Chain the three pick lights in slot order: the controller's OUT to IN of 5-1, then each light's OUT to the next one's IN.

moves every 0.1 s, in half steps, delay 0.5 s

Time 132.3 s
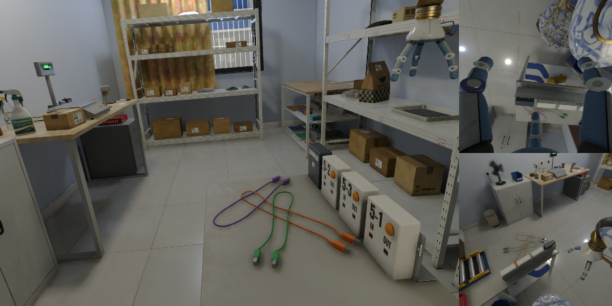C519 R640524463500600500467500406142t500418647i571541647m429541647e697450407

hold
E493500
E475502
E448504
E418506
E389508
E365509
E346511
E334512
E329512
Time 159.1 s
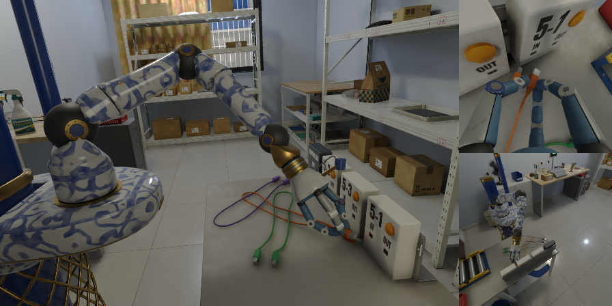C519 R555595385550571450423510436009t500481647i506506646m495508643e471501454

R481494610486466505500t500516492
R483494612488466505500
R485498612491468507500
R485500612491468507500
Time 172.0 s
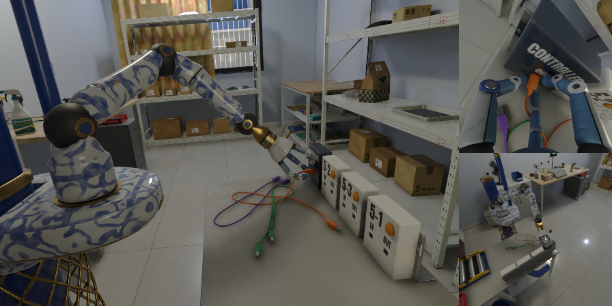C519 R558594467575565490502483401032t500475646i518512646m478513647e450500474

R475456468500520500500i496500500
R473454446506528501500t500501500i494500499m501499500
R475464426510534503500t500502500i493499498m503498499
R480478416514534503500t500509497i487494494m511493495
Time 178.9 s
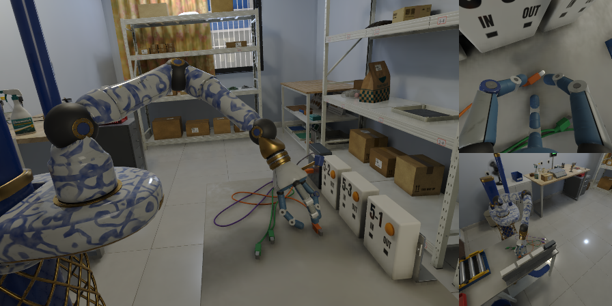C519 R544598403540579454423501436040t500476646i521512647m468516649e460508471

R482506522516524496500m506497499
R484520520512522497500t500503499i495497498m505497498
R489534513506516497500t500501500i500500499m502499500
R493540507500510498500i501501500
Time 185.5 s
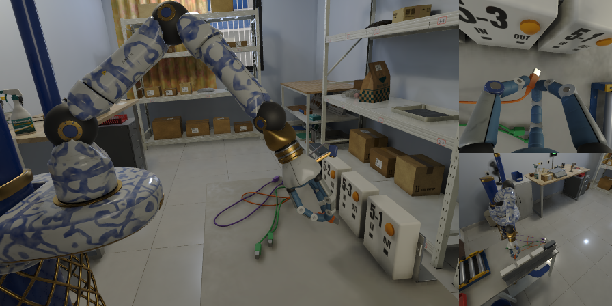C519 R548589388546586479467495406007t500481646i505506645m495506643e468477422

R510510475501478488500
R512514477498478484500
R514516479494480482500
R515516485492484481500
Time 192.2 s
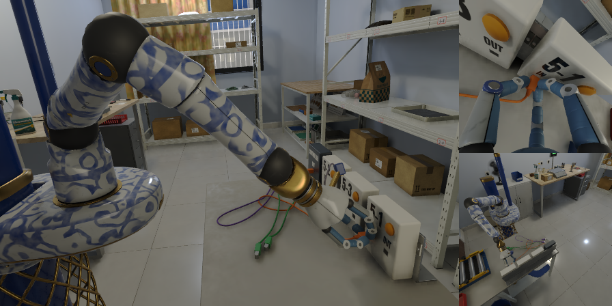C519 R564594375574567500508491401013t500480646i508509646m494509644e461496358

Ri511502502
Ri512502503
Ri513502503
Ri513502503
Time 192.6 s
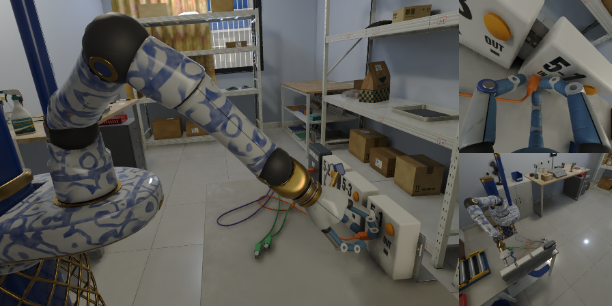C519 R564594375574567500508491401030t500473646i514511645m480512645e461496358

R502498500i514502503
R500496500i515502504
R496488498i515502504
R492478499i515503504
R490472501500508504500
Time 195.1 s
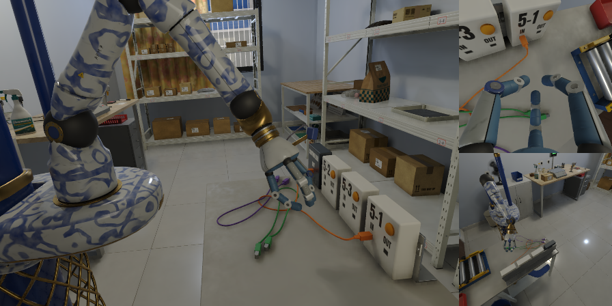C519 R533577386542580456422507438024t500480647i518510646m483510647e456465402

R466516517506540497500e511508507
R466518517508540497500
R467520515508538495500
R469522511506538495500
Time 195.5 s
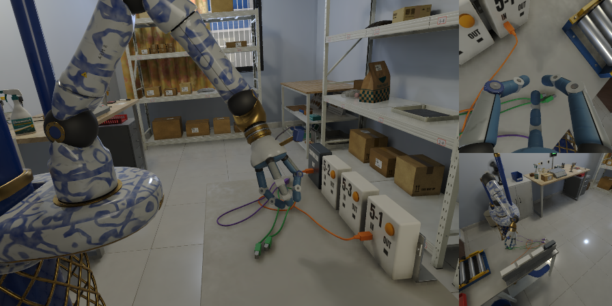C519 R525579390530582451408511462024t500480647i518510646m483510647e456466404

R471526511506538495500
R475530510506538495500
R479534508506536495500
R482536506506534495500
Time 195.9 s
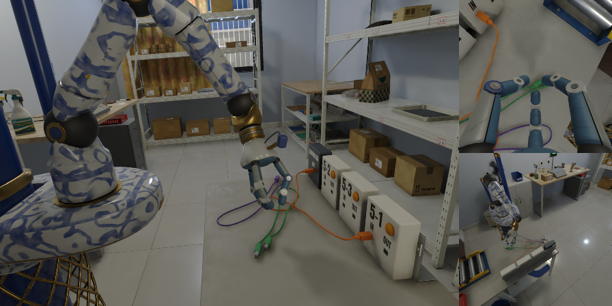C519 R517582394518584448402515490024t500480647i518510646m483510647e459468406

R488534501504528496500
R494530499502522498500
R498528498502518498500
R498516500
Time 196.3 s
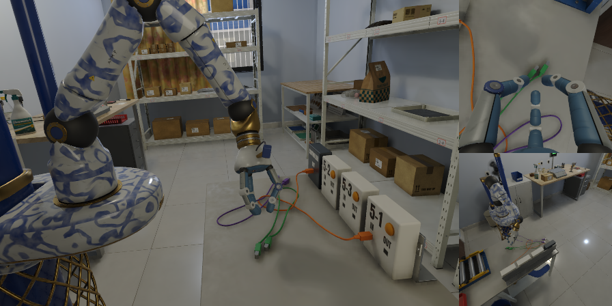C519 R511588396507585448403519518024t500480647i518510646m483510647e463471407

R498506500
R500500500500500500500
hold
R500498496
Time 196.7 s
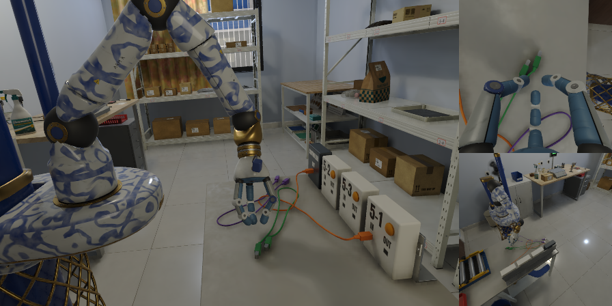C519 R509596396498586449410521538024t500480647i518510646m483510647e467475407

R490494479500490500500
R482492462500480500500
R477504450500476500500
R479520454500478500500
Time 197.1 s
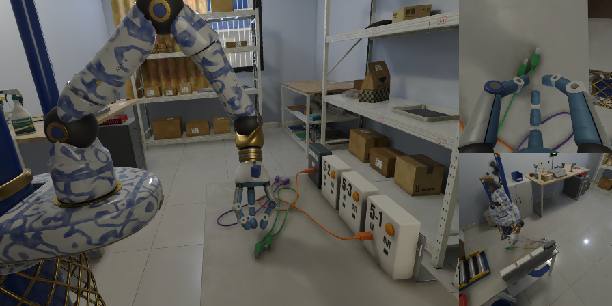C519 R508597396498586450410521539024t500480647i518510646m483510647e468476408

R487526471500486500500
R493522491
R498520500
R500516500
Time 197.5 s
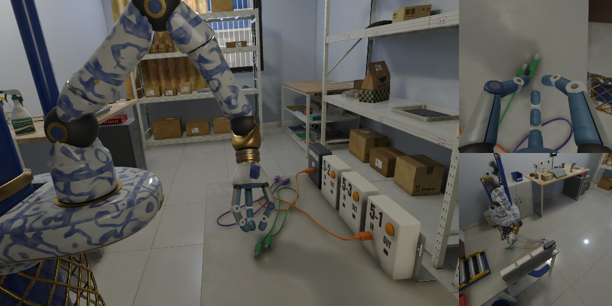C519 R506596391502586450407521531024t500480647i518510646m483510647e464473405

R506512497
R512510497
R516510496
R518510496502500504500t500496502
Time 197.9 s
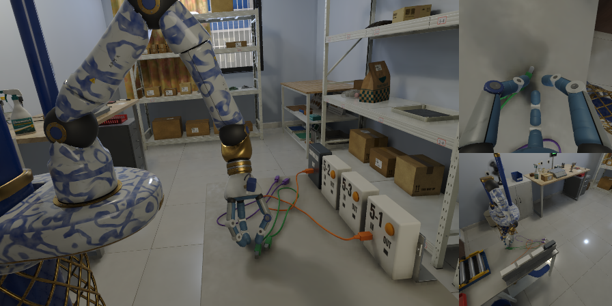C519 R504601386507586450405521523024t500480647i518510646m483510647e466474405

R520512496501500508500t500494503
R518512494499500510500i498499500m502498500
R516512496495502513500i496498500m502497500
R514512497489504513500i496498500m501498501
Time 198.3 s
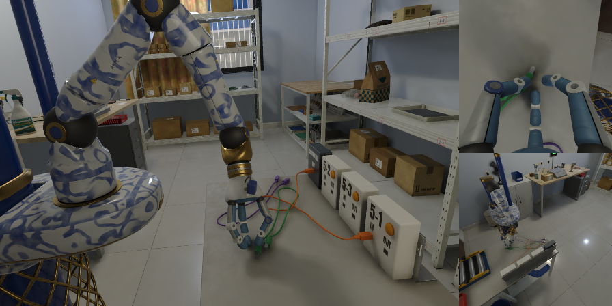C519 R505601385507586449405522523021t500484644i518510646m483510647e467475405

R512512499483504514500i496498500m500499502
R508512501479502514500t500501499i496497500m494502503
R504512502477502510500i496497500m492502503
R504512500478502506500i496497500
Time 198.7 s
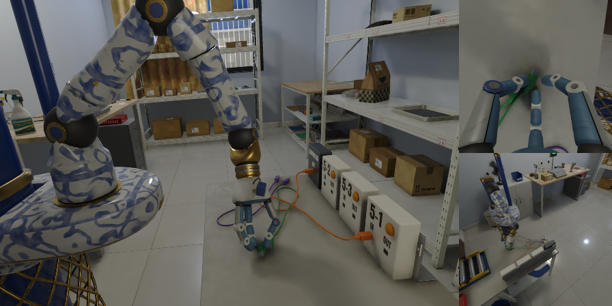C519 R509603385502586449404516523020t500478647i516509647m489508645e470479403

R502514498482502504500i495497500
R500514496486502503500t500503499i496498498m494499503
Rt500508497i491495494m499495500
R499512494t500513494i485492489m503493497
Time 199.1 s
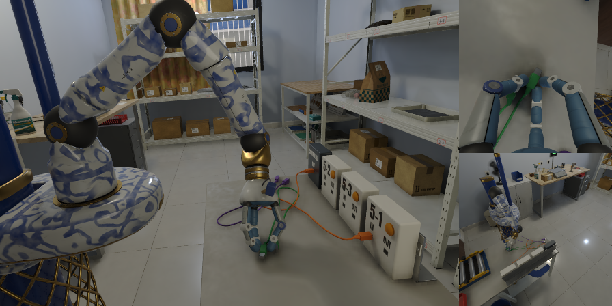C519 R511604385494579439403511523014t500478647i512507647m494507643e475486408

R500502496t500514494i484491489m503493497
R500492496m503493497
R500480496
R500470498t500510496i487493492m503494498
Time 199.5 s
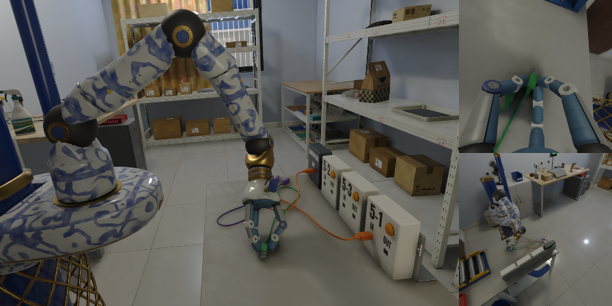C519 R511604385491573432403510524011t500478647i510506647m498507641e478489411

R500466500498500500500t500508497i490494494m501495499
R500466500
R500478500
Rm502496498
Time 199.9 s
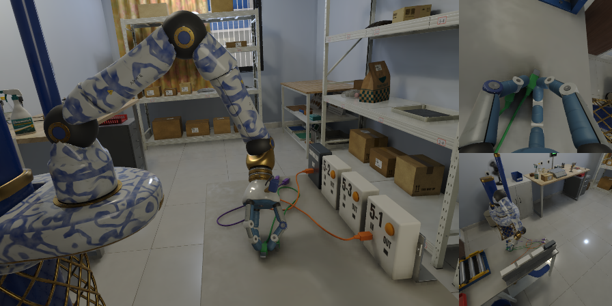C519 R511603385491572432403510524009t500480646i509505646m498506641e477488411

hold
hold
R500498500500490502500t500511496i488493493m505495497
R500496500500480504500t500514494i484490489m509493494
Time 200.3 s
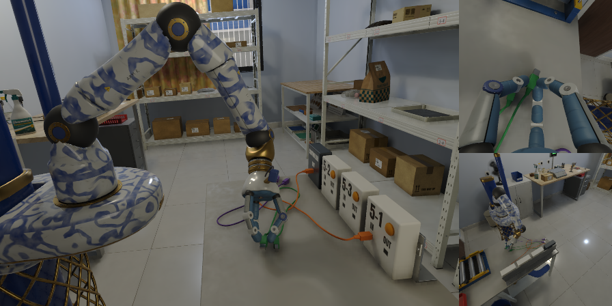C519 R511596384491572431403511524009t500479646i509505646m497506642e474484411

R502496498503472506500t500514493i483490488m510492493
R506496495503466506500t500515493i483489488m510492493
R509494493503462506500m508491494
R511494491503460506500
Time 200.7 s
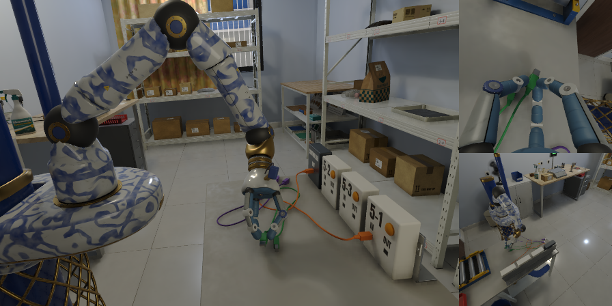C519 R511596384491572431403511523009t500479646i509505646m497506642e474483411

R515496488505462508500t500516493i481488487m509490493e484482481
R521496484505462508500t500515493i483489488m508491494e486484477
R524496482505462508500t500517492i480488486m511490492e486484479
R524498482505462508500t500516493i482489487m509491493e486486479
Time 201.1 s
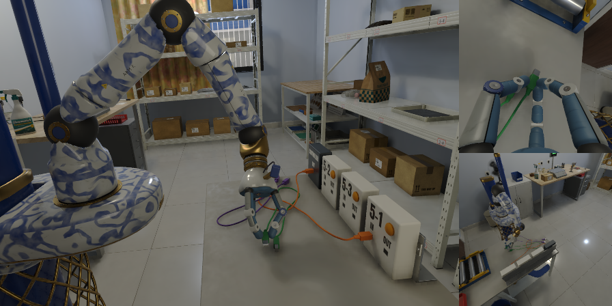C519 R512595384503572431400506502008t500480646i508506646m498506642e471479411

R528496481505460506500i482488487m510490493e486488477
R532496477505460506500t500515493i483489488m509491493
R536498476505460506500t500516493i482488487m510490493
R538498474505462506500t500518491i479487484m512489490
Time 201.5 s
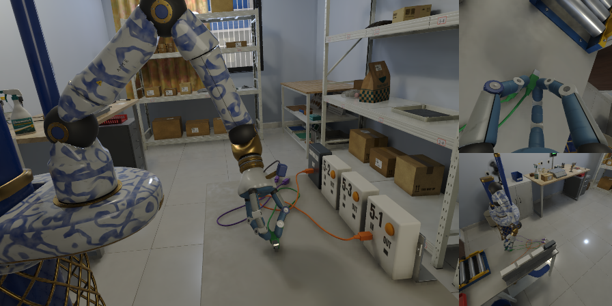C519 R516594381518575436403501474008t500480646i508506646m497506642e468476407

R540498474505460506500t500520490i477486482m514488488
R541498472504460504500t500521489i476485481m515487487
R543498472506460503500
R545498471506460501500
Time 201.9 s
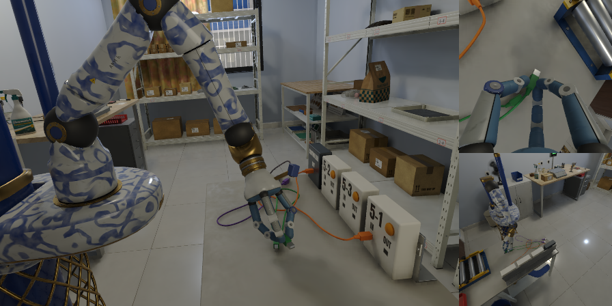C519 R523594377531578445415497448008t500480646i508506646m497506642e465474402

R545498471506460499500
R544500474504462500500
R546500473504460498500
R546502475504460496500
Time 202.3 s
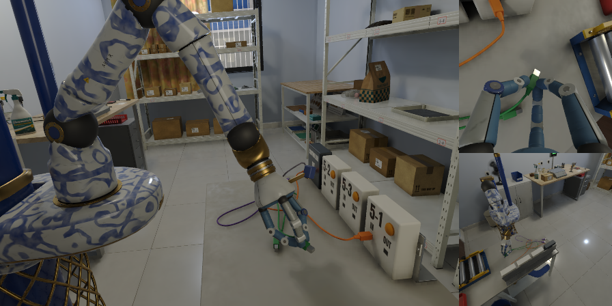C519 R532594372542581458433496426007t500480646i508505646m498506642e464474396

R544500476503460492500
R540500480503462490500
R536500482503464488500
R533502487501466488500
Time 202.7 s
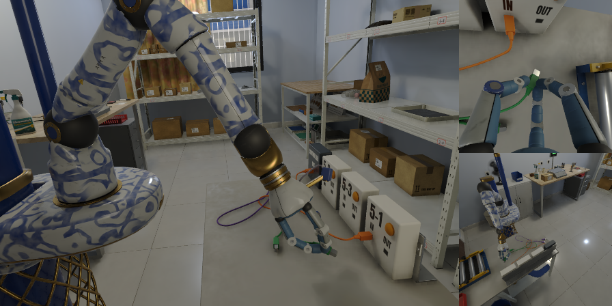C519 R542594367550582474457498410007t500481646i508505646m498506642e464476387

R525502490501472486500
R520500494501476486500
R514500497499480488500
R510500499499486492500
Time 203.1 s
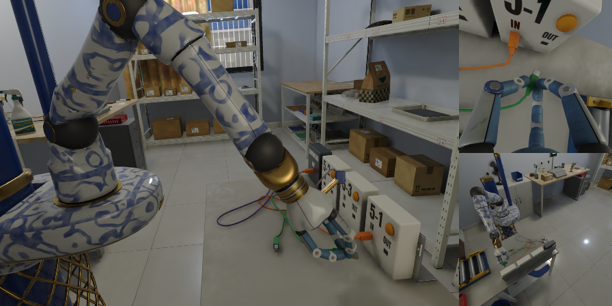C519 R551594363559580491483501401007t500481646i508505646m498506642e461483370

R506500499499492494500t500518491i479487484m512489490
R502498500t500515493i483489488m508491494
hold
hold
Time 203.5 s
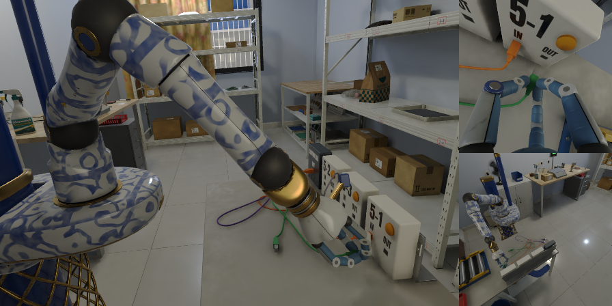C519 R556595361566575503503501400007t500481646i508505646m498506642e456491357

hold
R510498497502502498500
R520496496504502498500
R522496498502502498500
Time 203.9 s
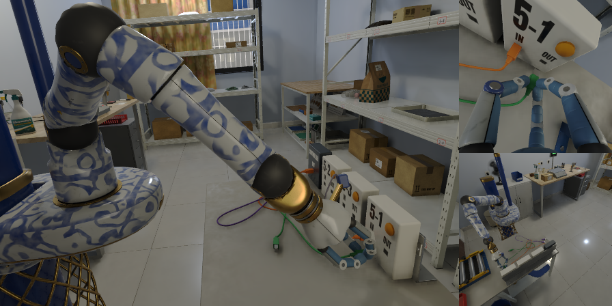C519 R557594361568573506509500400008t500480646i508505646m497506642e454493354

R516498500
R512498501
R510500501
R510500501
